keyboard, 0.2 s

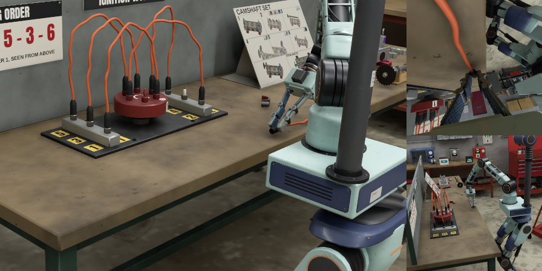R 249 623 1819, -51 64 -58, 76 1 -65, 17. Base. Camera 659, 2 35 94, 100 -5 0

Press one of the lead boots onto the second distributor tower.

> a12 r24 s1 i6 l4 x17
